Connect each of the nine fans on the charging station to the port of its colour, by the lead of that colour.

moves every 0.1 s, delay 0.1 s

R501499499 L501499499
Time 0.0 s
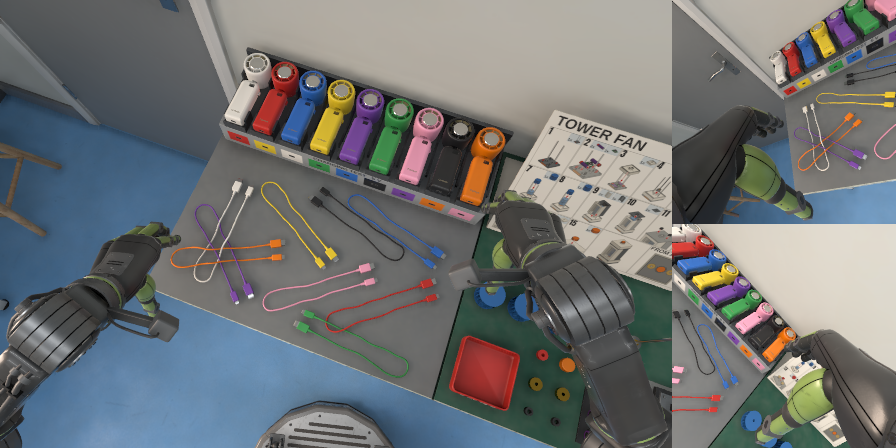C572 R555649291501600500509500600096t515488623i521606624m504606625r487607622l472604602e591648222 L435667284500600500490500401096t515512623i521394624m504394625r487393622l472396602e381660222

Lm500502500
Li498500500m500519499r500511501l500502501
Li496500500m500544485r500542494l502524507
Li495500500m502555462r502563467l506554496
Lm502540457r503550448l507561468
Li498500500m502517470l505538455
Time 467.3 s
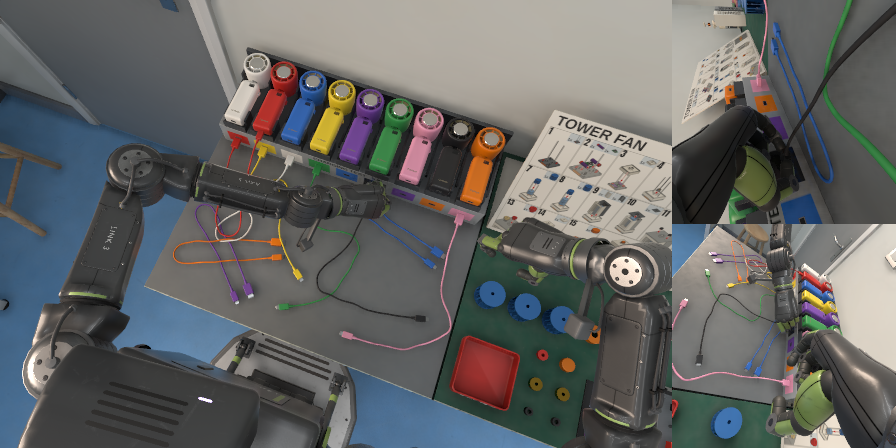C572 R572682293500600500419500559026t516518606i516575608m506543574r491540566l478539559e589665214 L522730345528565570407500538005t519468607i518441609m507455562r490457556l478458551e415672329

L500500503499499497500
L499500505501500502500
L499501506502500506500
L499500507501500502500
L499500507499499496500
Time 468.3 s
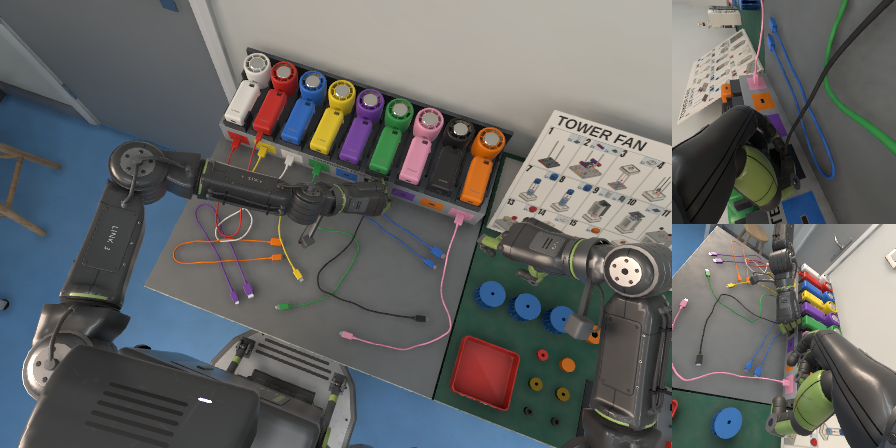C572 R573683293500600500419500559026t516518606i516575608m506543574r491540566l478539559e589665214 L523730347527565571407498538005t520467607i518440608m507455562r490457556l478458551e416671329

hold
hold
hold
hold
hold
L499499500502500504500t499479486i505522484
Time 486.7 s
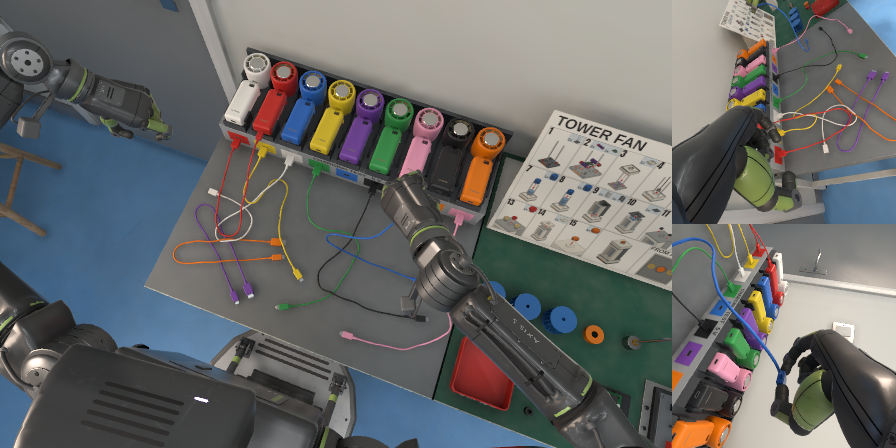C572 R531677324540558571413500550005t517532607i521559609m507545563r490543556l478542551e583639224 L412682352500600500400500508025t516481607i516425608m507456574r490460566l479461559e345651299

R465537501498489501500t502510494i500486491l500500499
R466537502499490501500t501505496i499490494r500501499
R467537503499491501500t501503497i498492495
R469537506498492502500
R474538510498495502500e491523534
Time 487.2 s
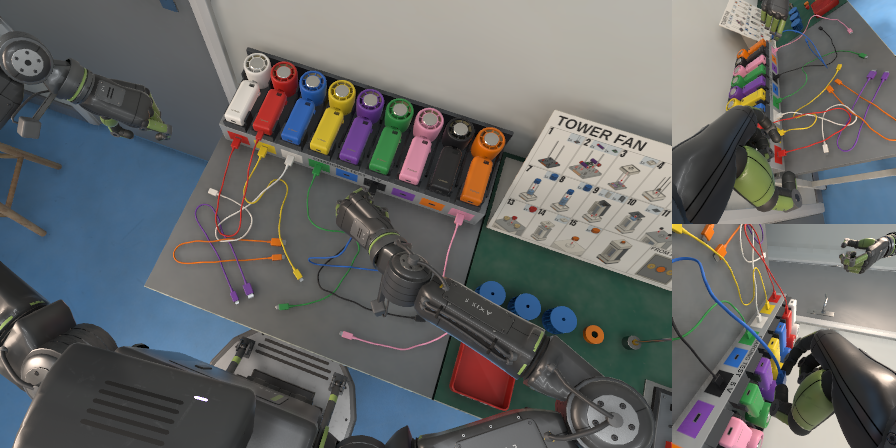C572 R511698326525561575405500532005t519532607i518559609m507545563r490543555l478542550e581649242 L412682352500600500400500507025t516481607i516425608m507456574r490460566l479461559e345651299

R479539514499498502500t500504496i502491495
R482539517499501502500t499506496i502489494
R487538519499502502500t499508495i502488493
R492537521499502502500t499509494i502487492
R498532520t500511493i503485491
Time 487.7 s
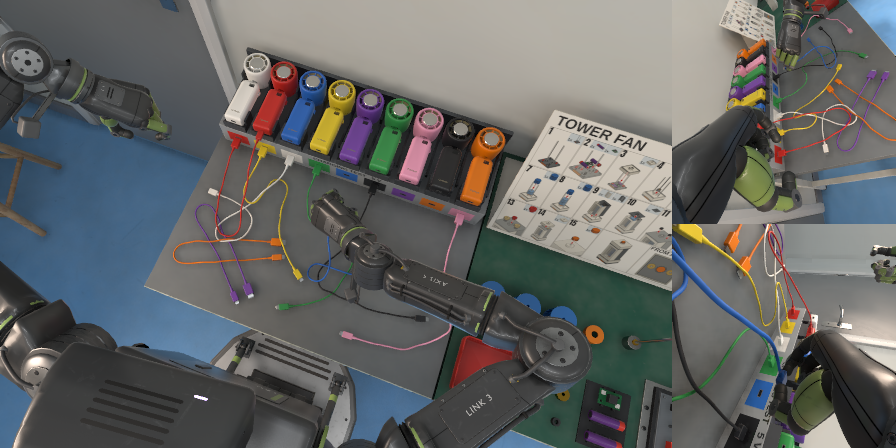C572 R501720335522565573405498531005t519532607i518559609m507545563r490543555l478542550e575666258 L412682352500600500400500507025t516481607i516425608m507456574r490460566l479461559e345651299

R503524516500501501500t500512493i503484491
R505514510t500510494i503486492
Rt500506496i501490494
Rt499504497i500492496
hold
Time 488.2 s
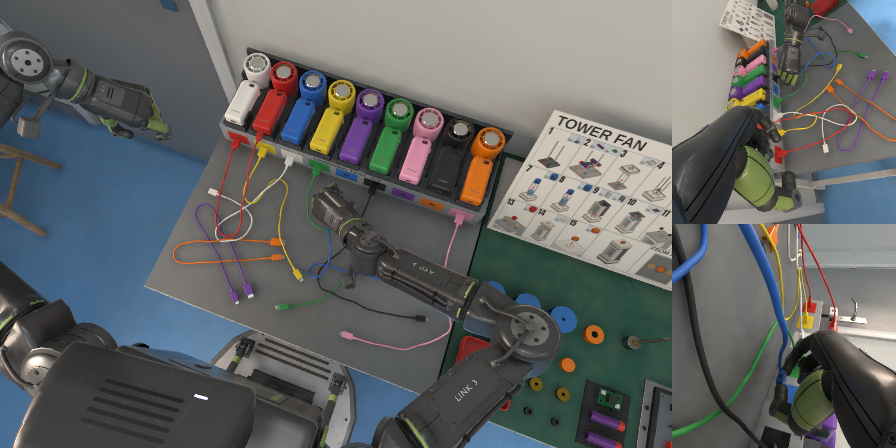C572 R501730342522565572405497532005t519532607i519559609m507545563r490543555l478542550e573672260 L412682352500600500400500507025t516481607i516425608m507456574r490460566l479461559e345651299

hold
hold
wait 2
R501498499
hold
R501499499
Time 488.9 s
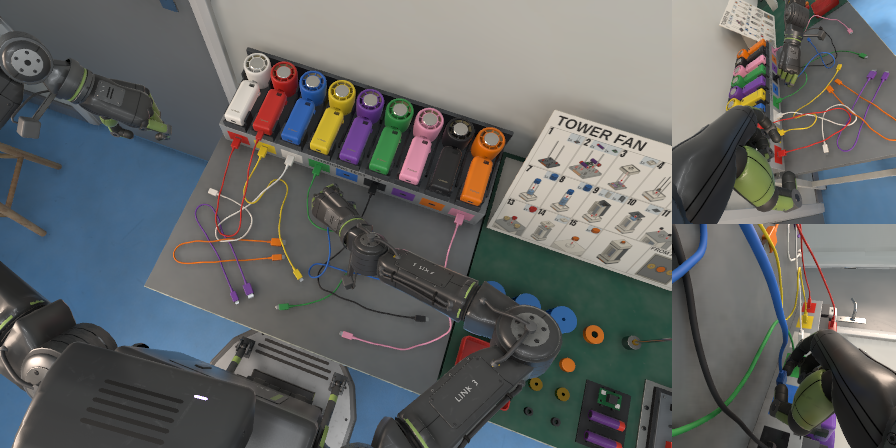C572 R501729342522565573405497532005t518532607i518559609m507545563r490543555l478542550e573671260 L412682352500600500400500507025t516481607i516425608m507456574r490460566l479461559e345651299

hold
R501499501
R504499509502499499500
R506499517503498498500
R507499519503498498500
